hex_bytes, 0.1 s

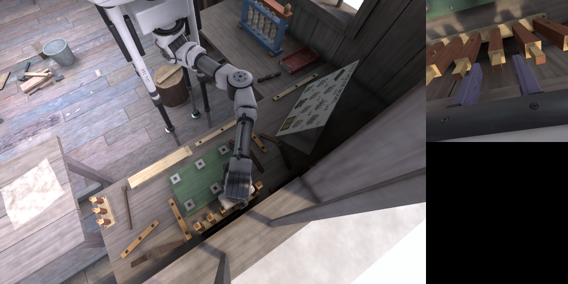R 37 738 119, 1 100 0, 85 -1 53, 44. Base. Camera 956, -6 90 43, 100 6 0

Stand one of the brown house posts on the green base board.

7FB7FF88880080080098F800800800
